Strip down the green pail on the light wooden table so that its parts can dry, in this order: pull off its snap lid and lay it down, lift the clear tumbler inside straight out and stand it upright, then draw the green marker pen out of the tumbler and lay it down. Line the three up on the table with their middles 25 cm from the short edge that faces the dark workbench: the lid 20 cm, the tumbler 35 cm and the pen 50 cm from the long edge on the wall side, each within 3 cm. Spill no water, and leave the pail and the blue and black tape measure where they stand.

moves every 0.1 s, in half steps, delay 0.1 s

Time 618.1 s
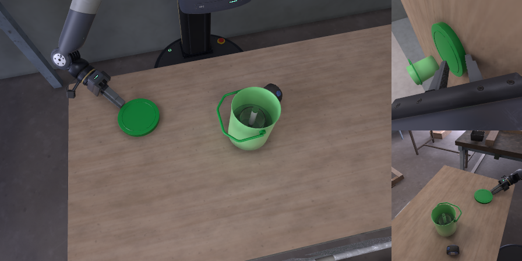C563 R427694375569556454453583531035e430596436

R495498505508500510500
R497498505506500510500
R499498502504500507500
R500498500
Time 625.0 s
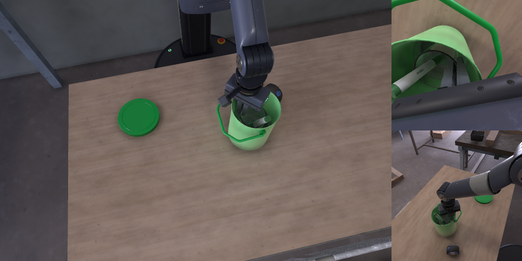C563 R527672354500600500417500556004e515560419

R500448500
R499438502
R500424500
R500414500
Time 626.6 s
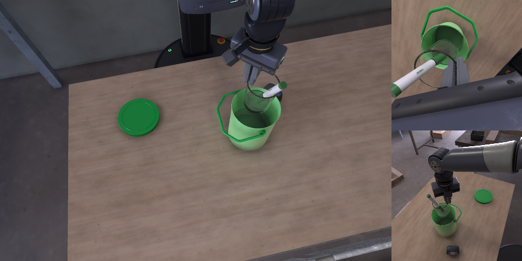C563 R528635354500600500417500556004e512545431

hold
hold
hold
hold
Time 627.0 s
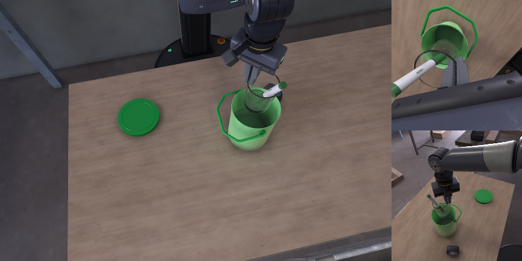C563 R528635354500600500417500556004e512545431

hold
hold
hold
hold
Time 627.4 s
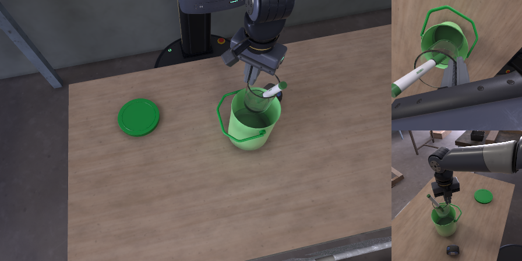C563 R528635354500600500417500556004e512545431

hold
hold
hold
hold
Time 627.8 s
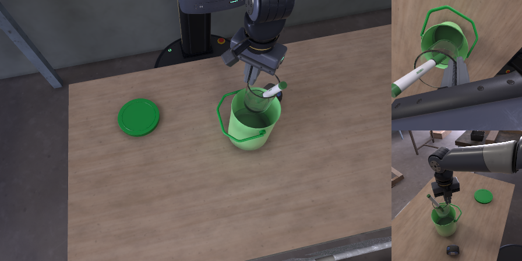C563 R528635354500600500417500556004e512545431

hold
hold
hold
hold
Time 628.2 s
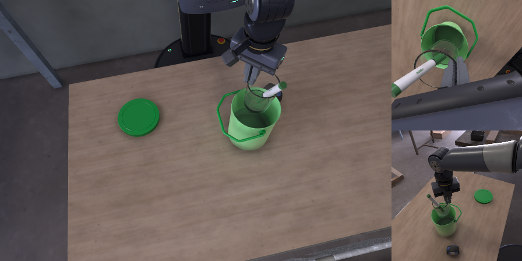C563 R528635354500600500417500556004e512545431

hold
hold
hold
hold
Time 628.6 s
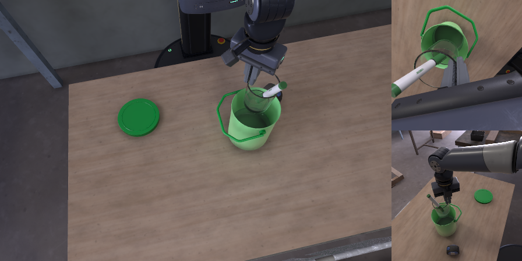C563 R528635354500600500417500556004e512545431

hold
hold
hold
hold
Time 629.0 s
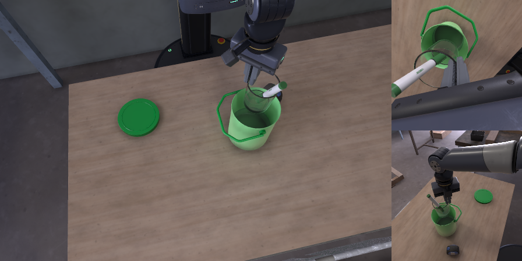C563 R528635354500600500417500556004e512545431

hold
hold
hold
hold
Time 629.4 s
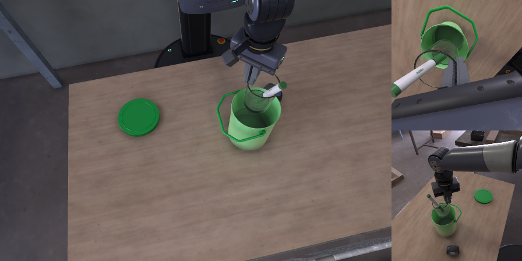C563 R528635354500600500417500556004e512545431

hold
hold
hold
hold
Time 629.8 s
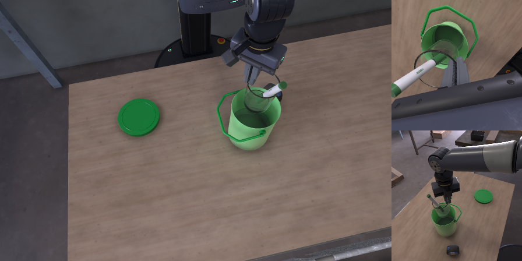C563 R528635354500600500417500556004e512545431

hold
hold
hold
hold
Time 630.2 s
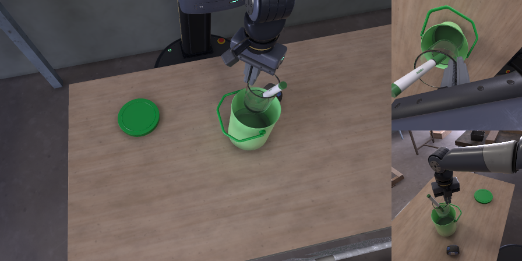C563 R528635354500600500417500556004e512545431

R484496498
R465496493
R443498489499500498500
R426498484
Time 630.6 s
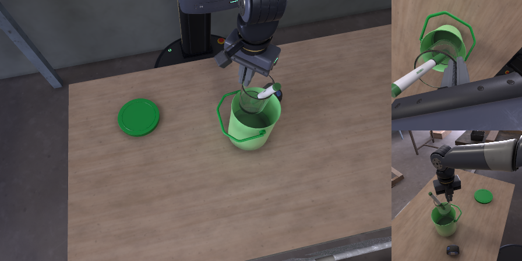C563 R521635352501600500417500556004e509546430

R408498481497500497500
R400502479
R396510478
R398520479498500499500
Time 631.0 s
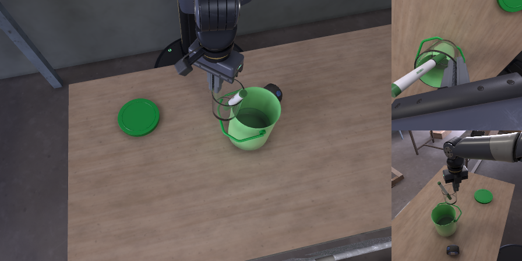C563 R500636348502600499417502556004e500548427

R404530480
R408538481499500498500
R412546480499500498500
R410552480
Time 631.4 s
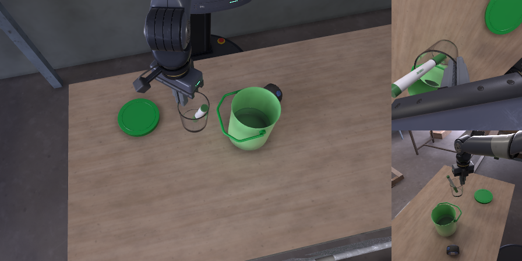C563 R479645343503600498417503556004e489555422

R414554481
R413554483498500499500
R415554483
R414554481497500497500
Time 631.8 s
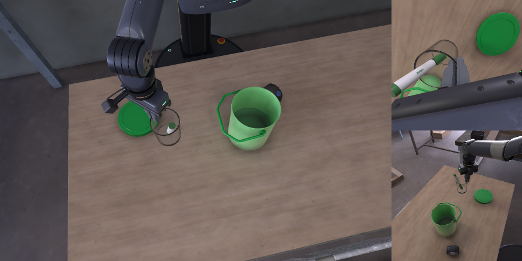C563 R460658339503600498417504556004e479567415

R416552481
R417552484
R439554488
R461556491
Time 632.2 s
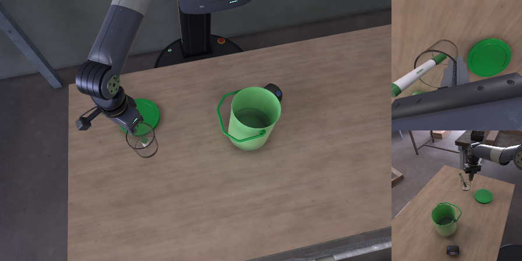C563 R443670335504600497417505556004e469583411

R484550498
R496542501
R500530500
R502520501
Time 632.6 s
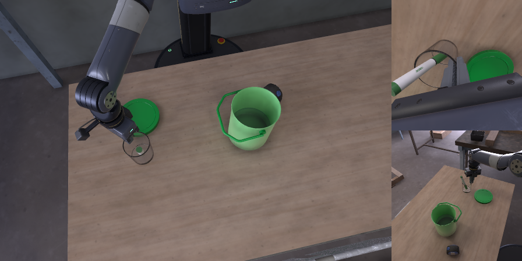C563 R441680334504600497417505556004e468591409

R501506502
R501500502500500500511
hold
hold
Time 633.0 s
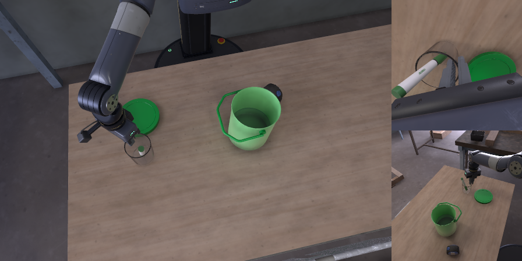C563 R441682334504600497417505556015e468592409

hold
hold
hold
hold
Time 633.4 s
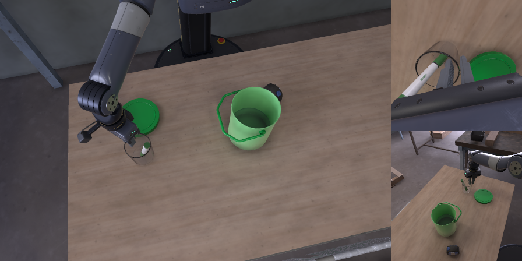C563 R441682334504600497417505556015e468592409

hold
R501496502
hold
hold
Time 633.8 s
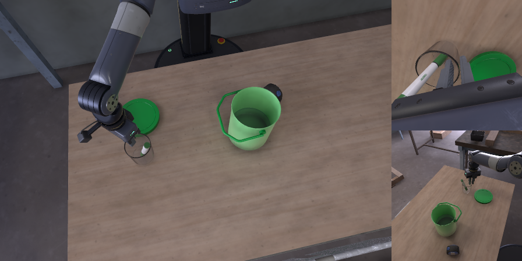C563 R441682334504600497417505556015e468592409

hold
R499472502
R501448502501504498505
R508446500500524492500
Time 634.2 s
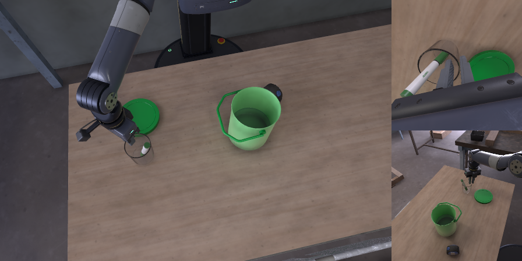C563 R441676334505600497418505557018e468588410

R514458495502544486507
R516464494505556483500
R518470495506560479506
R520476495504560478500
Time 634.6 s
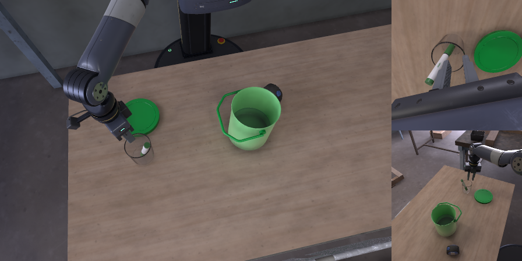C563 R445668333516599496446512584031e467588410

R520476495504562478505
R519478493505560481500
R517480492505560481500
R517484492503560480500
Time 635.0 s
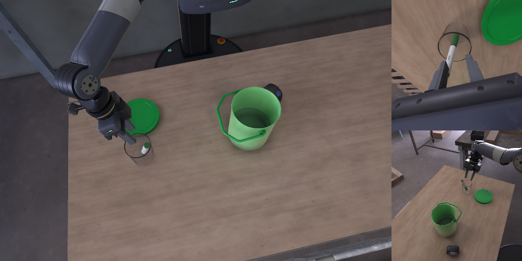C563 R449664331527596489491514599036e465585412

R517488492503562480500
R517494492506562479500
R517494492505558481500
R512496495502546484500
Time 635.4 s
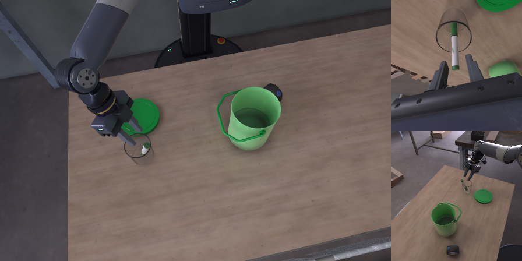C563 R452663329534591478537508592036e465580414

R509496496501534488500
R504498499502518494500
hold
hold
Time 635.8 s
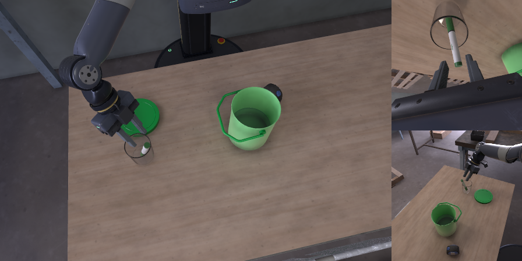C563 R453663328535590473552505585036e465578415

hold
R507510498501500502500
R512522493501502504496
R515528492501500502500
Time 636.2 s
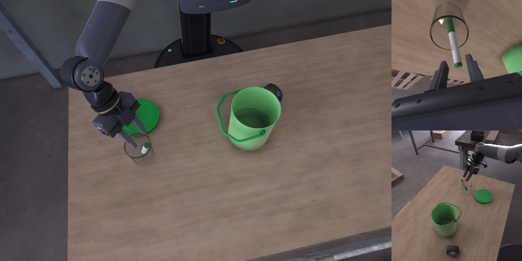C563 R455665327534590474552505585033e466579414

R510528494501500502497
R510526494
R509520496
R505510497
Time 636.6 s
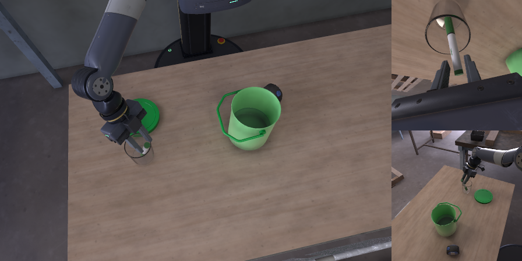C563 R457671325533591475552505585030e467583412

hold
R501498502
R501498502500500500495
R499498502
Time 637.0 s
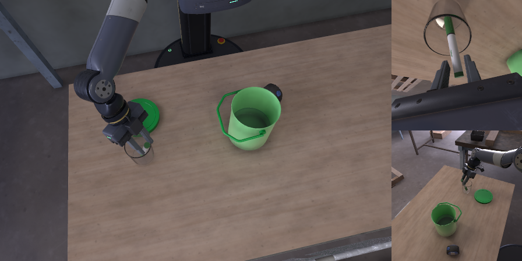C563 R457671325533591474552505585030e467583412

hold
R499498502500500500495
R501498502
R501498502500500500495
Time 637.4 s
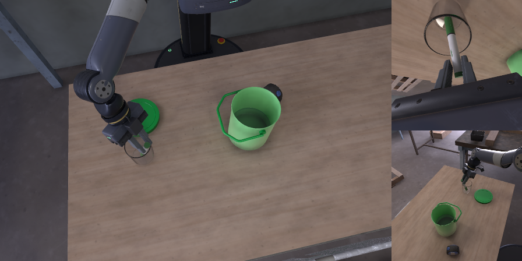C563 R457671325533591475552505585020e467584412

hold
R499498502500500500495
hold
hold
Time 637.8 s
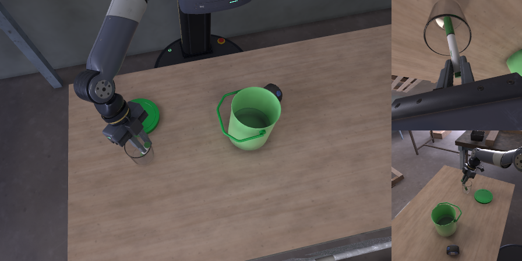C563 R457672325533591475552505585016e467584412

hold
hold
R509476506498494508500
R518450509498486516500
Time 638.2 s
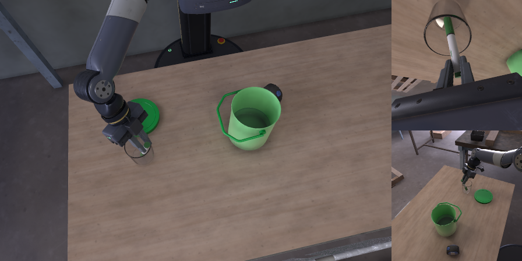C563 R457670326531592475551506586015e468582412

R526428511498480522500
R528424512499476527500
R526432503499472533500
R522452489498468539500
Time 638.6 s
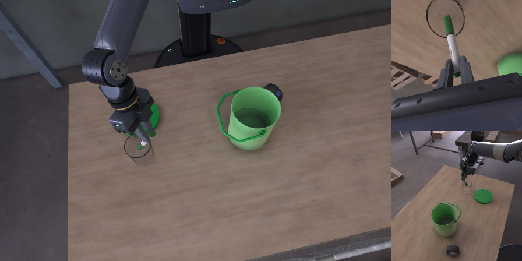C563 R463655327516596478532516593015e477568415

R513492468499464543500
R504522447498460547500
R503540436497458551500
R500542438495458550500
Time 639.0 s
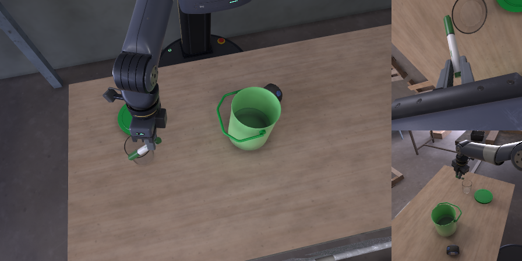C563 R465658317489597477497522597015e486576410

R501548444495460548500
R499558450495460548500
R499574456497458551500
R497586464497458551500
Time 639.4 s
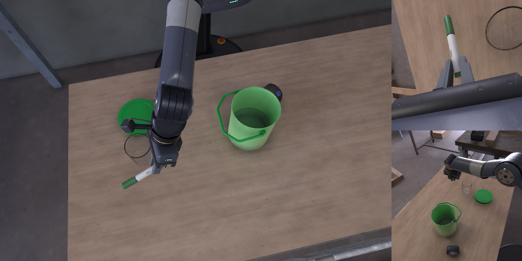C563 R465670305463587468460517590015e493590404

R498596470495458550500
R499594475496462545500
R500586485498472531500
R498570493498486516500
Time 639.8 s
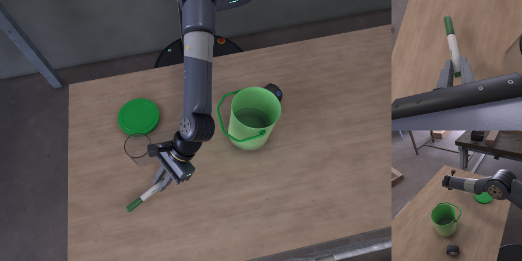C563 R465690300448573454435501576015e497606401

R498550499
R499530502
R499512502
hold
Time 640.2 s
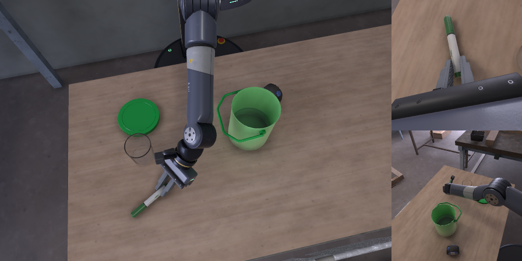C563 R465697299447571453433500574015e498613400

R499502504
hold
R499500504501500498512
hold
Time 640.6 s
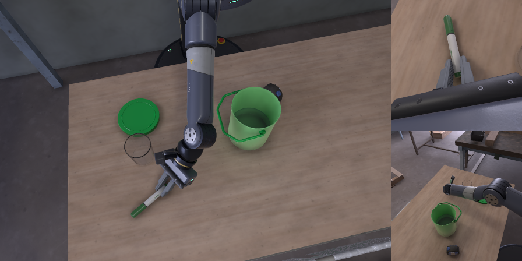C563 R465698299448571452433500574020e498613400

hold
R500498500500500500500
R499494502500500500504
R503480505
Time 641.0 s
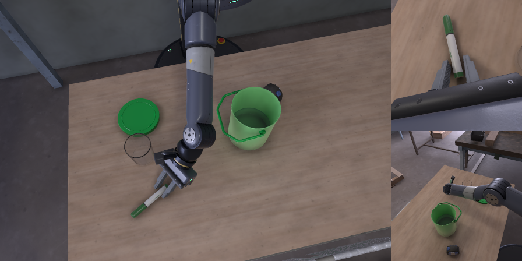C563 R465698299448571453433500574031e498613400

R505460505500500500507
R508440508
R511426511500500500508
R513418512
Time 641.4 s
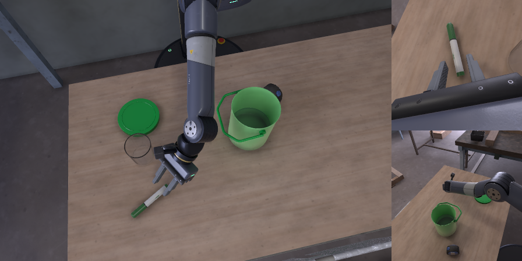C563 R466686301448571452433500574046e498600401

R511420511500500500504
R509434511
R506452508
R503474505
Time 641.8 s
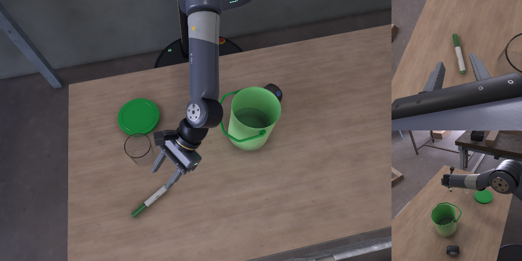C563 R468672303448571452433500574050e500588404

hold
hold
hold
R499498502
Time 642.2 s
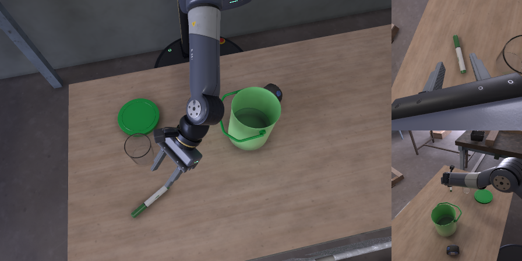C563 R469671303448571452433500574050e500587404

hold
hold
hold
hold
